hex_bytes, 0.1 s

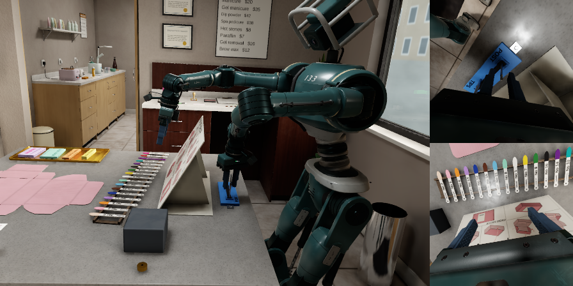R -185 330 1198, -19 98 0, -3 -1 100, 110. L 81 478 1122, -6 99 9, -86 0 -52, 28. Base. Camera 547, 1 28 96, 100 -5 0

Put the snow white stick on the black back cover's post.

8008008008008008000007F47CD6E6800800800BEE800800800
